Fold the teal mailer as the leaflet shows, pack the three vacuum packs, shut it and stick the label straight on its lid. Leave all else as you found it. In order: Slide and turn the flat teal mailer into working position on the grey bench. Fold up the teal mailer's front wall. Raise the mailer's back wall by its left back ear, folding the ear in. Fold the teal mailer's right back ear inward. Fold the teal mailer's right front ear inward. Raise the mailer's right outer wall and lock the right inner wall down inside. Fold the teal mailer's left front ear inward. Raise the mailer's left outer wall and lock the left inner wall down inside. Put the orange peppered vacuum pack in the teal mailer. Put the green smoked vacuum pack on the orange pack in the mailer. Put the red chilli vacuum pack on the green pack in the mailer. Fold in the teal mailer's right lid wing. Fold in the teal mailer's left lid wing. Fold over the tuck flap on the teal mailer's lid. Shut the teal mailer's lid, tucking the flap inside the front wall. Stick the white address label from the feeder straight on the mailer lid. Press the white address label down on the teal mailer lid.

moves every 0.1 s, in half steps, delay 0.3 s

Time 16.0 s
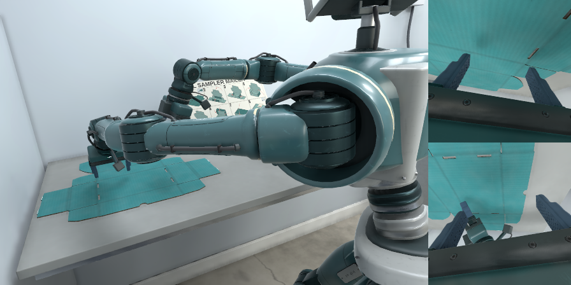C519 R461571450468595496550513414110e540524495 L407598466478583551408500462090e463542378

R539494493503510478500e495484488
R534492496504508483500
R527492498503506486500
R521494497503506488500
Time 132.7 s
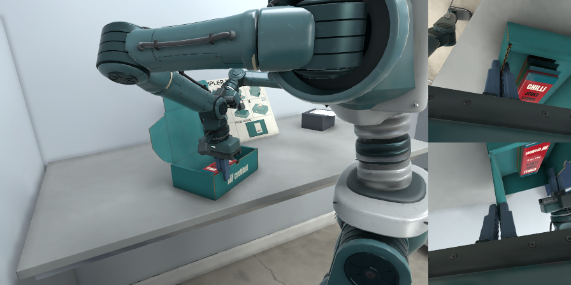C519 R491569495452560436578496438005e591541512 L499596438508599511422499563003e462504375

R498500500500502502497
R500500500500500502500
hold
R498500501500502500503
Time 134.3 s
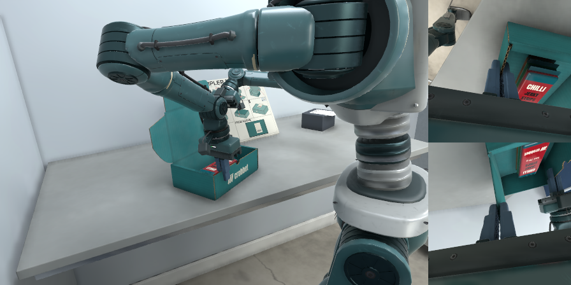C519 R491569495453560435579495439009e590541512 L499596438508599511422499562003e462504375

R496502499500504502500
R498502500
hold
hold
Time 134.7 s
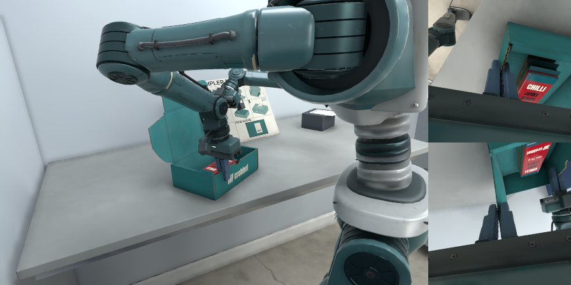C519 R491569495451560437578497437006e591541512 L499596438509599511422500563003e462504375

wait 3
R500502498500500500540
R502502499500500500540
R506500501502500500539
R513498505
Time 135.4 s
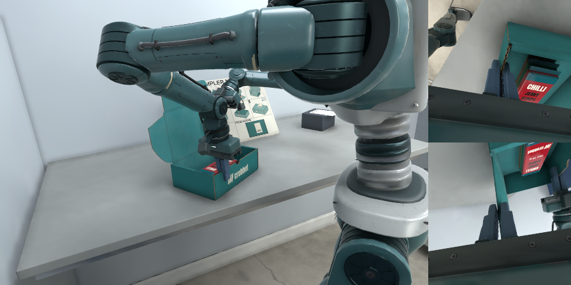C519 R491569495451560437577497437010e591541512 L499596438509599511422500563003e462504375

R522498511
R530500522
R536500531 L500500500500502500532
R542500541
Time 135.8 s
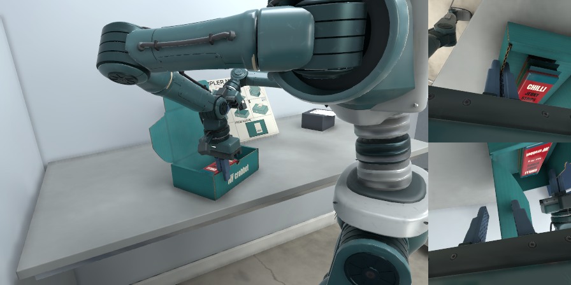C519 R494569496451560437577497437046e594541512 L499596437509599511423500563003e462504375

R544498550
R545500552
R538500546
R522500526
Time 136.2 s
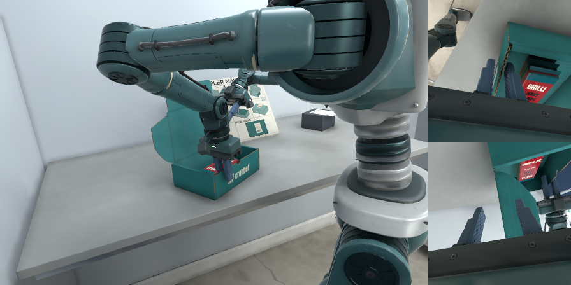C519 R502569505451560437577498437049e600539514 L499596437509599511423500564027e462504375

hold
hold
R534508479513500491485 L484458498503500497500
R568516457525500481500e576462508 L465422493506500493472
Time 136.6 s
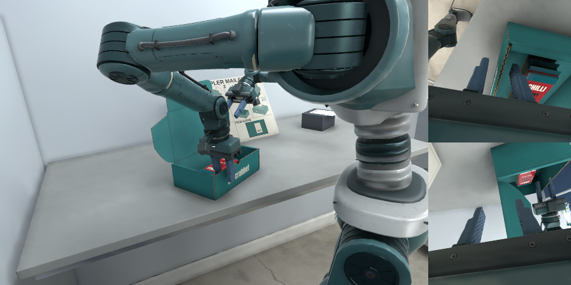C519 R508569511451560437577497437049e603538514 L499596437509599511423500564035e462504375

R584520442528500478500 L439424487513500487500
R579520439528500476500 L417448484521500480500
R562522431528500476500 L401468484526498479500
R546522419528498478500 L397480483526498478500
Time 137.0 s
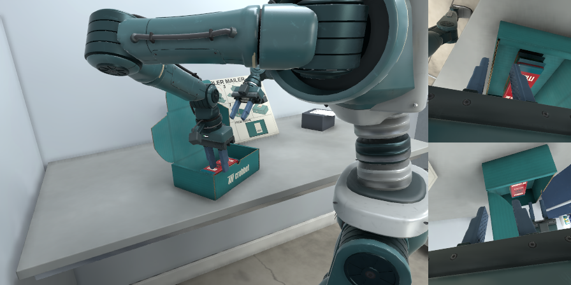C519 R520572504457573447577498436034e616531515 L492584436514598516423501564026e459499364

R522522411528498478500 L398486481524500477500e503530420
R497520409528500476500 L396488481524500479500
R475518409528500478500 L394486487526500479500
R462518412528500478500 L395482493526500478500
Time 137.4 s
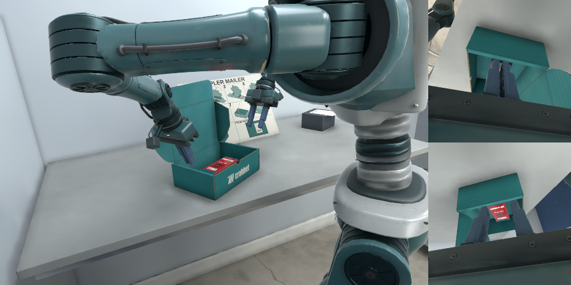C519 R530576487471589464577499436034e620528515 L471578432530589533423502564003e458504343

R461530423526502479500 L403472511526500478500
R467542434523502483500 L414464533526500478500e497526553
R481530460513500491500 L448466563524498479500
L482472582521498482500
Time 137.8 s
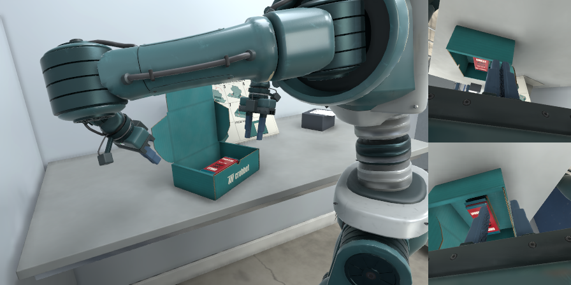C519 R523581468487598484577500436034e596541513 L449574431544575549423503564003e459513340

R502502500 L500486560513498489500
L501494523
L498498501502500500500
L499500498
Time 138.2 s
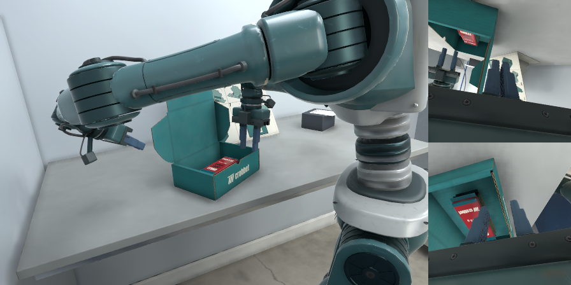C519 R521585463491599490577501436034e588544509 L442568444553560559424504564003e459518354

hold
hold
hold
R496532499500498500500 L517506508
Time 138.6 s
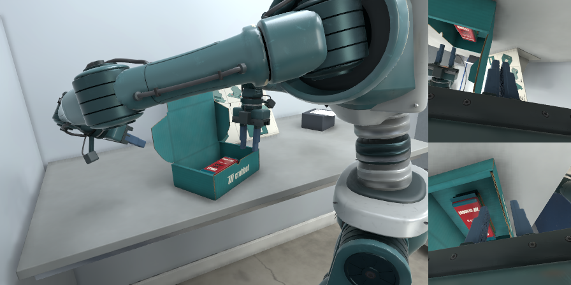C519 R521585463491599490577501436034e588544509 L442568444553560560424504564003e459518354

R494562499500496500477 L531512516501498502500
R496564499 L524510512
R498548500500500500470 L510504502
R500528500 L513500497
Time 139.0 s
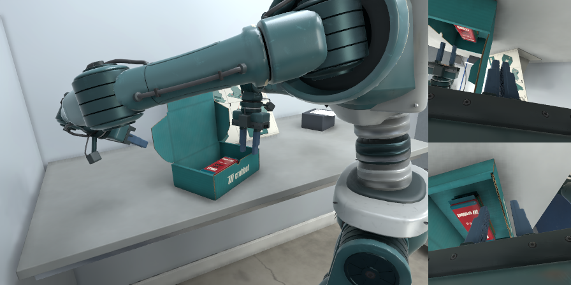C519 R520592463491599489578500438029e589546508 L446569446552560560423503564003e459519353

L524500494500500500511
L527500490
L527500492500500500521
L525500498e500494484
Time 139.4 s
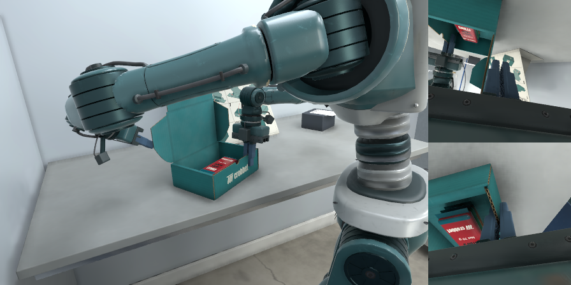C519 R520598462491599489578500438003e590548507 L449569446552560561423502564007e459519350

L524498504500502500519e499492494
L525498508e498492500
L530500513500500498519e500500500
L528500521500500498500e501502506
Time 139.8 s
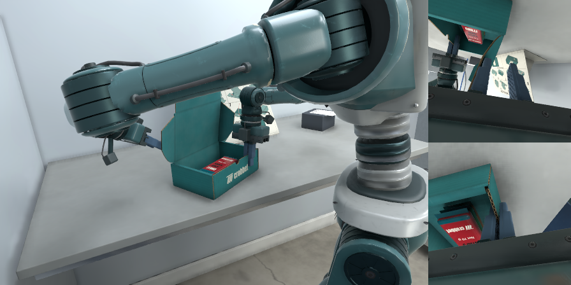C519 R520598462491599489578500438003e590548507 L454569445551560561423502564036e459518347

L529498526500500498510
L530498530
L529498532
L527498531
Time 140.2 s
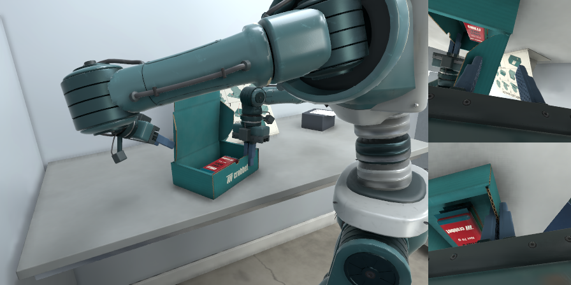C519 R520598463491599489578500437003e590548507 L459570448552560561423502564060e459518348

L524500528500500500489
L518500527
L513500524500500500475
L504500517
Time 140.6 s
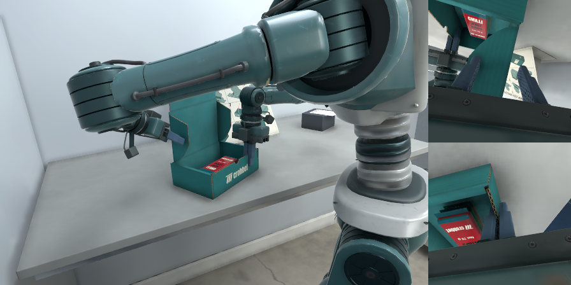C519 R520598463491599489578500437003e590548507 L465569454552560561423502564060e459518352

L499500512500500500460
L494500509
L492500506500498500460
L494500507500498500465
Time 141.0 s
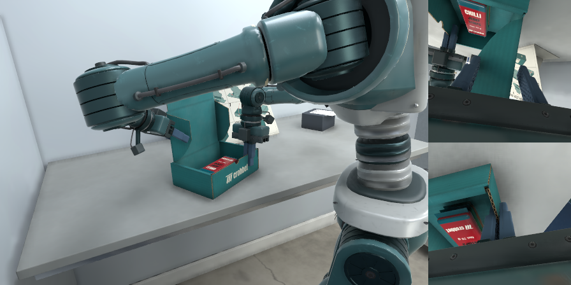C519 R520598463491599489578500437003e590548507 L467569458552560560423502564052e459519355

L494502507
hold
hold
hold
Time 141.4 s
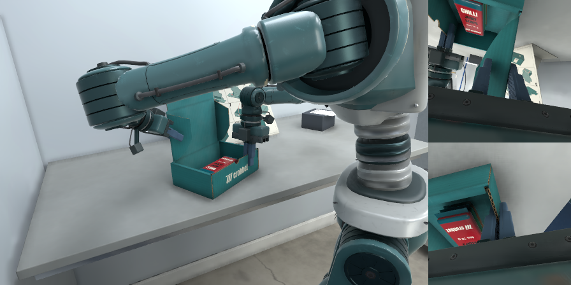C519 R520598463491599489578500437003e590548507 L465569459552560561423502564017e459519357

hold
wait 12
L502500499500500498540
L503500497500500498540e498494500
L499500494500500500539
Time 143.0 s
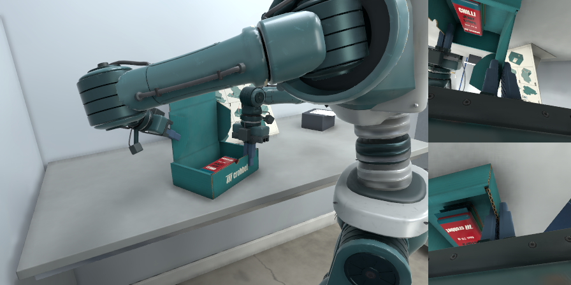C519 R520598463491599489578500437003e590548507 L465569460551560561423502564007e459519357

L497500487
L495500478
L487500470
L476500461
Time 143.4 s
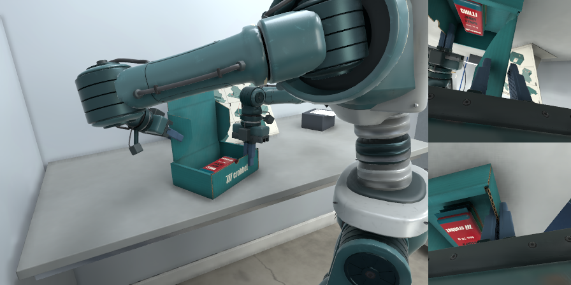C519 R520598463491599489578500437003e590548507 L465569458552560561423502564037e459518355

L468502453
L461502447
L455500446e499494469
L458500451e500492473
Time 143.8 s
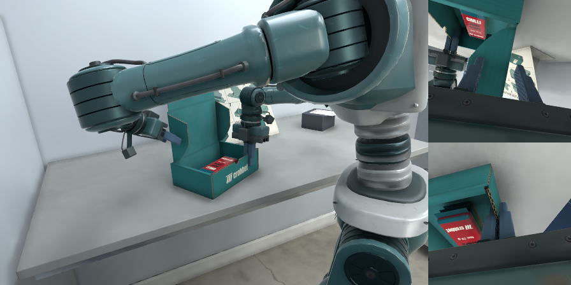C519 R520598463491599489578500437003e590548507 L461569450552560561423502564050e459518349

L475500469
hold
hold
hold
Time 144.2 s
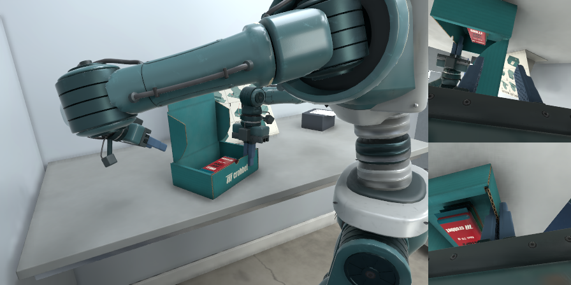C519 R520598463491599489578500437003e590548507 L453569440552560561423502564050e459518343

hold
L506462510490502508485
L513422522482502516500
L516402527478500521500e489412520
Re498500500 L517406523476500521500
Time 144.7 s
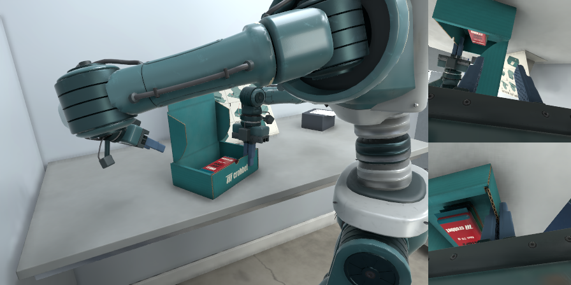C519 R520598463491599489578500437003e590548507 L453567441551563559423502564047e459515343

L517406523476502521500
L517406525477502519500
L517408525477500519500
L514404526476500521500
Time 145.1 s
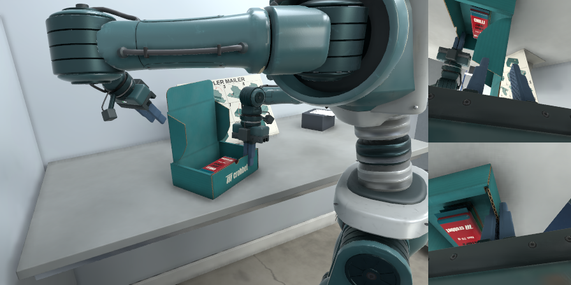C519 R520598463491599489578500437003e590548507 L456546446540579547423501564035e458496349

L517406525476502521500
L518408527476502521500
L521414534476502521500e543432578
L527432543477500519500e553438587
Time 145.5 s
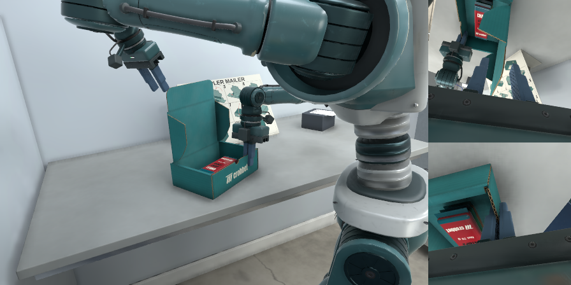C519 R520598463491599489578500437003e590548507 L460525451527591532423500564035e461481361

L528492546477500519500
L525556543476502521500
L518592535476502521500
L514592526481500518500
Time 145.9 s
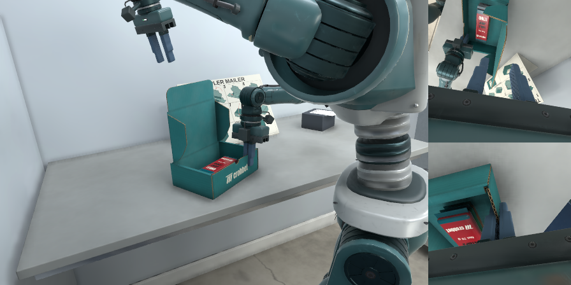C519 R520598463491599489578500437003e590549507 L465513460512598515423500564035e471469379

L509558514489500510500e513514532
hold
L498500500500500502500
hold
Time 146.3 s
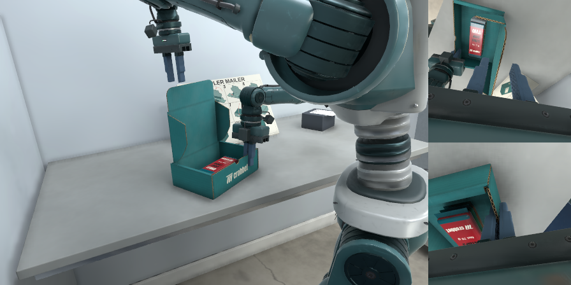C519 R520598463491599489578500437003e590548507 L469530466500600500424500565035e476474391

L500504500500500500479
L497522497
L493542496502498500468
L495540497
